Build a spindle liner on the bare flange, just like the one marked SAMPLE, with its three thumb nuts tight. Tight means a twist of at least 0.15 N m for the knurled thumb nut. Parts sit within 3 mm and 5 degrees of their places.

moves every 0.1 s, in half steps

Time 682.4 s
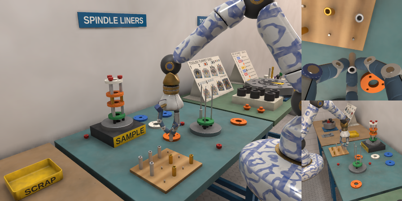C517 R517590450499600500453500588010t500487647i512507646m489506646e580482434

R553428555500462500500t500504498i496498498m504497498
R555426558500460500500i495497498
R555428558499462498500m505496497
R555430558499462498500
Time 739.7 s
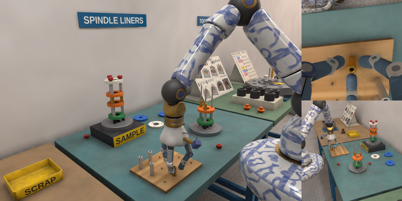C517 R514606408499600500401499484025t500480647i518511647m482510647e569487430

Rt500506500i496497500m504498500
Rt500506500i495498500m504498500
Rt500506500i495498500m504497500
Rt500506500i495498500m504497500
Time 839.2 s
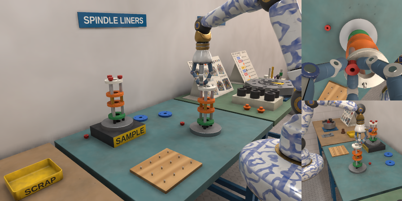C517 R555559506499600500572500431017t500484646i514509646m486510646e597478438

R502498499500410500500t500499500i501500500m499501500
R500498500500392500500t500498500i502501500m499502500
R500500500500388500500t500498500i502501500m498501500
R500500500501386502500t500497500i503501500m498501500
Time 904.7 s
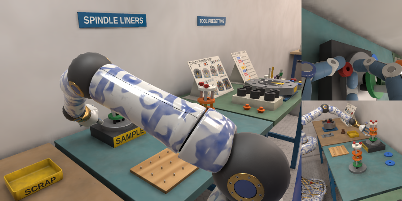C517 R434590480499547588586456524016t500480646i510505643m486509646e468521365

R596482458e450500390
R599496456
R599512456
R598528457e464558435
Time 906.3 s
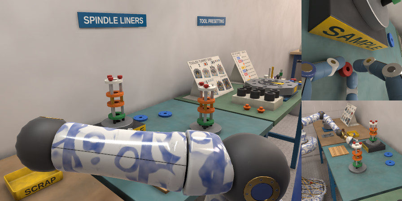C517 R474611463501547588587456523016t500480646i510505643m486508646e452546338

hold
Rt500504498m503495498
Rt500501500m501500500
Rt500499500i501500500m500501500
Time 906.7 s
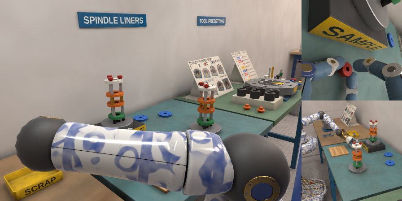C517 R474611463501547588587456523017t500480647i510505643m485509647e452546338

Rt500498500i502501500m499501500
Ri503502500
Rt500497500m498501500
Rt500494500i507504502m493504500
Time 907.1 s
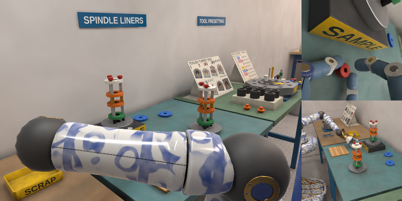C517 R474611463501547588587456523022t500477647i512507643m483510647e452546338

Rt500495500i509505503
Rt500498500i509505503
Ri506504502m497501500
Ri504502501
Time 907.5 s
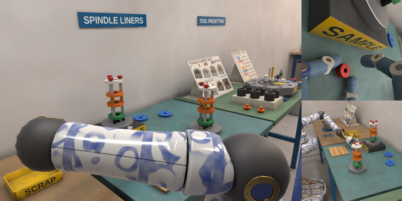C517 R474611463501547588587456523036t500474647i522512646m477514647e452545338

hold
Ri501501501
Ri501501501
hold
Re501488502
Re505466513
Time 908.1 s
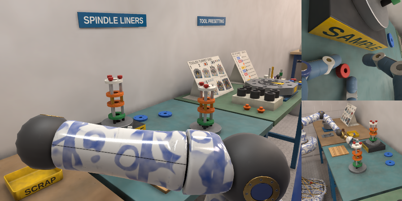C517 R474611463501547588587455523038t500474647i523513647m477513647e452545338

Re512448528
R500500500e516438532
Re520438535
Re525438539
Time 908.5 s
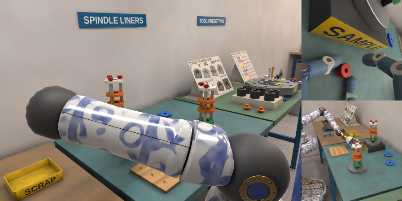C517 R474611463501546589587456522038t500474647i523513647m477513647e455534345

R500500500498500501500e531438545
Re536438551
Re544438555
Re552438562
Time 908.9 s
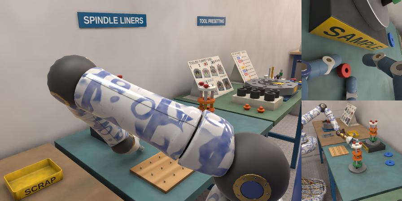C517 R474611463501546589587456522038t500474647i523513647m477513647e462521354

Re563442568
R501500502e569446571
Re577454573
Re564468558
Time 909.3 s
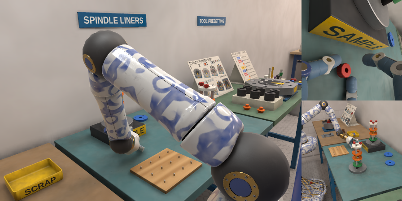C517 R474611463502546589587456522038t500474647i523513647m477513647e476511368

R500498500
hold
hold
hold
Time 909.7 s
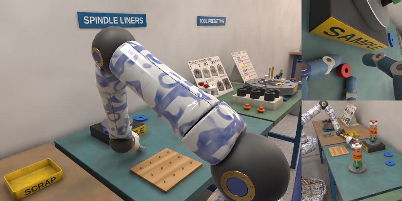C517 R474611463501547588587456522038t500474647i523513647m477513647e480509372

R500490500
R500478500
R500474500500498500500
R502478499497496499500
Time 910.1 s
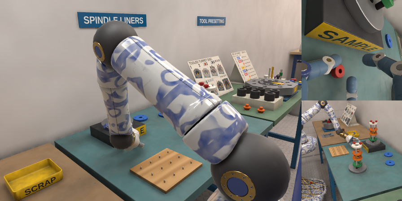C517 R474607463500547588587456523038t500474647i523513647m477513647e481506371

R503486501497492499500
R503492501496486500500
R501494502495480499500
R503494501495476499500
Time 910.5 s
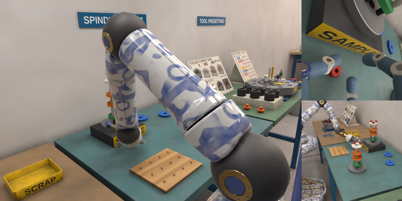C517 R474605463491550586583456534038t500474647i523514647m477513647e486502372

R503494501495474499500
R503494501496472500500
R503494501497472502500
R503494501498472501500
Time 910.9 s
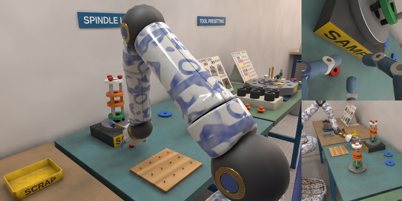C517 R474604463475552582575457550038t500474647i523514647m477513647e495499377

R503496501495474499500
R501496502490478494500
R501494502481486491500
R499496503470492485500
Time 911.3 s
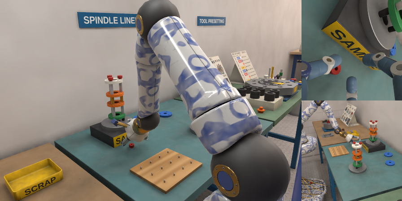C517 R474604463468561572565459564038t500474647i523514647m477513647e503495379

R499496503467496482500
R499498503466496481500
R499496503466496481500
R499496503466494481500
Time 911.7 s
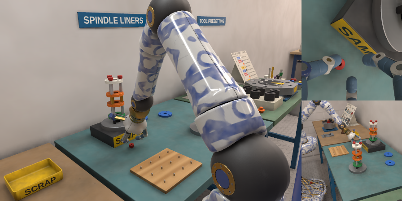C517 R474604463476580555558467574038t500474647i523514647m477513647e509493379

R499496503466494481500
R499498503464494482500
R498500501465494483500
R499498503465494483500
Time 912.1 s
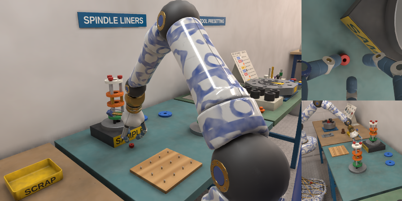C517 R474604463486594532551479583038t500474647i523514647m477513647e515496385

R499500503465496483500
R498500501465496483500
R498500501468494484500
R498500501474494487500
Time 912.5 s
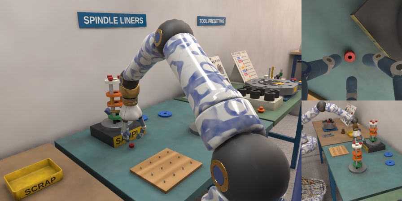C517 R474604463496600509546494589038t500474647i523514647m477513647e513506392

R499502503481496491500
R500502500484498493500
hold
R500500500
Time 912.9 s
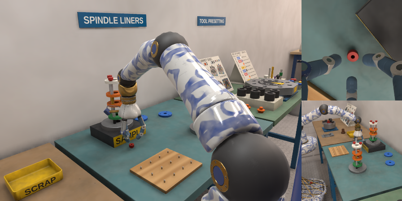C517 R474604463500600500545500589038t500474647i523514647m477513647e511513396

hold
hold
R500492500500492500500t500501500i499499500m501499500
R500486500500484500500
R500488500500474500500m501500500
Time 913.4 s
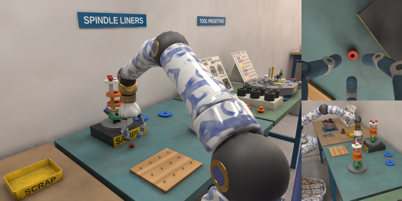C517 R474603463500600500540500592036t500474647i523513647m477513647e511512396

R500494500500468500500
R500496500500464500500
R500498500500462500500
R500500500500460500500
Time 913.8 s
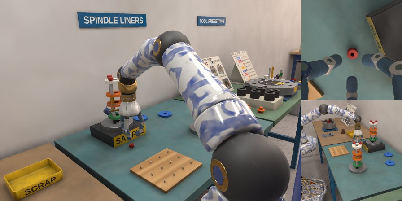C517 R474602463500600500515500599036t500475647i522513647m478513647e513512396

R500502500500462500500
R502502499500462500500
R500502500500462500500
R500502500500462500500
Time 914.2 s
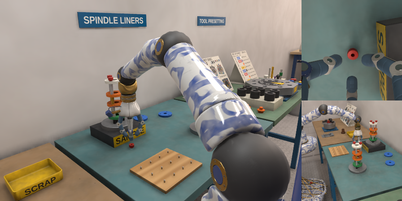C517 R474602463500600501487499599036t500475647i522513647m478513647e514513397

R500504500500462500500
R500506500500462500500e512508509
R500508500498464501500
R500510500498468501500
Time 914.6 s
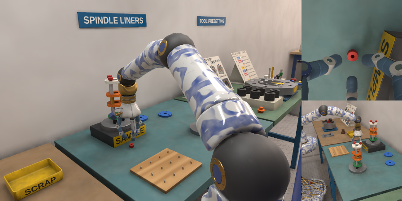C517 R474603463500600500461500592036t500475647i522513647m478513647e516514398

R500514500500472500500
R499518498500480500500
R500520500500490500500
R500514500500496500500
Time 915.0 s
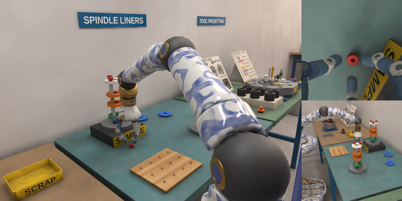C517 R474607463500600500447500585036t500475647i522513647m478513647e516516399

R500506500
hold
hold
R498506501
R497512502
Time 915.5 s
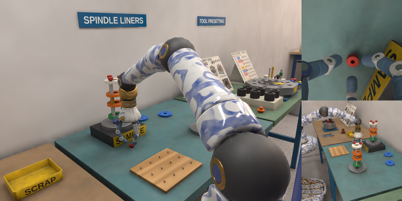C517 R474608463500600500447500585036t500475647i522513647m478513647e516517400

R498516501
R500516500
R499518498
R499516498
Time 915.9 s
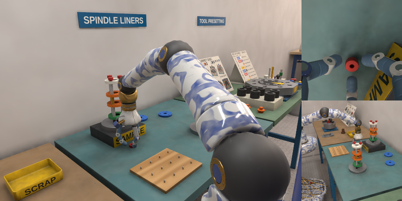C517 R473612463500600500447500585036t500475647i522513647m478513647e516519400

R500510500
hold
hold
hold
R500500500t500505500i495498500m504497500
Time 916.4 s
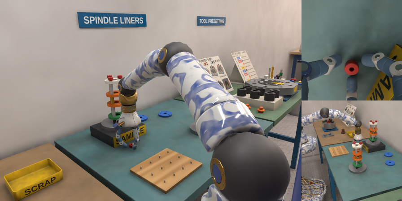C517 R473613463500600500447500585036t500475647i522513647m478513647e516519401

R500502500
Rt500505500i495497500m504497500
Rt500505500i495497500m504497500
Rt500505500i495497500m504498500
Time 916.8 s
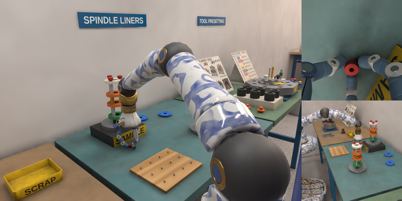C517 R473614463500600500447500585023t500481647i516510647m483510647e515519401

Rt500505500i495497500m505498500
Rt500505500i495497500m505498500
Rt500501499i497498499m502499499
Rt500504498i493496496m506496497
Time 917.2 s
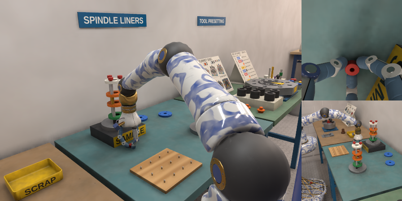C517 R473613463500600500447500585018t500483647i514508648m484509647e516519401

Rt500506496i490494494m509495495
R500498500t500507497i491495495
R500486500
R504470500500498500500m508496496
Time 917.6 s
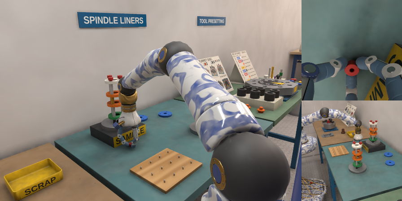C517 R473612463500600500447500585017t500484646i514508647m485508647e516519400

R515448498500494500500
R529430495500490500500
R545414490500486500500
R558408489500482500500
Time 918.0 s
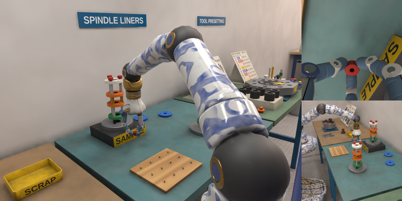C517 R480597462500600501440499580017t500484646i514508647m485508646e521510397

R566406487499478498500
R571408486497476499500
R573408485497476499500
R574410484497474499500e552456465
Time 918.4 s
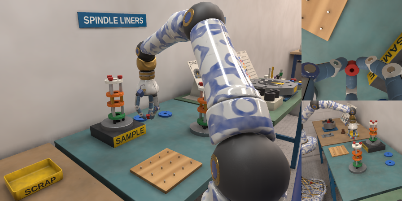C517 R495577459500600501427499568017t500484646i514508647m485508646e530497389

R575410486499474498500
R575412486499474498500
R575412486498474501500
R574416484498476501500
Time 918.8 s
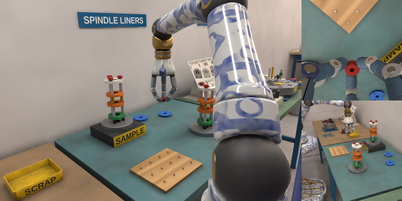C517 R510559456499600501416499554017t500484646i514508647m485508646e539489381

R569426487497478499500
R558440489499480498500
R544462493499484498500
R531480494499490498500
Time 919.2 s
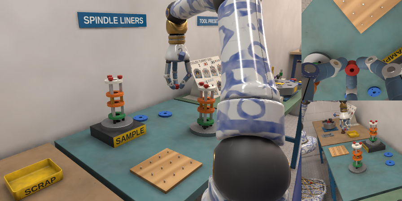C517 R522548454500600501409500542017t500484646i514508647m485508646e544485375

R517494497
hold
hold
hold
B500498500
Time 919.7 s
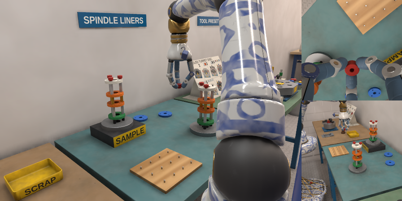C517 R523548453500600500409500541017t500484646i514508647m485508646e545485375

B500493501
B500484501
B501475502
B501467503
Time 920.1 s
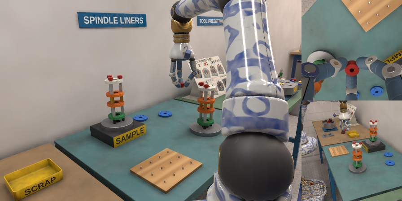C517 R527548457501600500409500541017t500484646i514508647m485508646e549485379

B501460503
B501454503
B501449504
Ri492494495m508497496 B501446504
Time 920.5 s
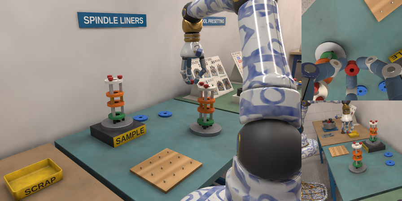C517 R539548470501600500408500540017t500484646i514508647m485508646e562485392

B501445504
B501445504
B501447504
B501449504
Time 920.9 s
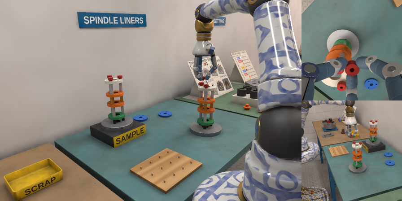C517 R554548486500600500408500539017t500484646i514507647m486509646e577485408

B501454503
B501460503
B501467503
B500475502
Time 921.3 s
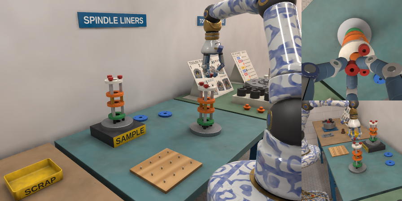C517 R564548498500600500408500538017t500484646i514507647m486509646e589485420

B500484501
Ri491495495m506496497 B500492500
hold
hold
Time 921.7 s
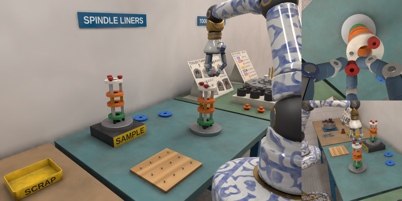C517 R567548501500600500408500538017t500484646i514508646m485508646e592485423

hold
hold
R501506502
R502514503
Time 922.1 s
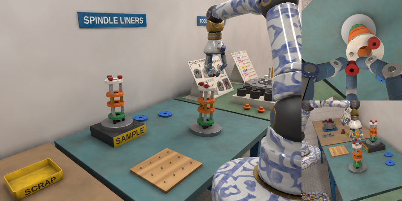C517 R567549501500600500408500538017t500484646i514508646m485508646e592485423

R502520503
R501520502
R502520499
R502522499
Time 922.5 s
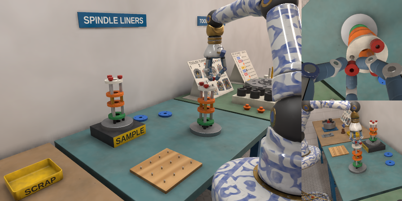C517 R568553501500600500408500538017t500484646i514508646m485508646e592485424

R500520500
R500516500
R500514500
R500510500i492496496m507496497
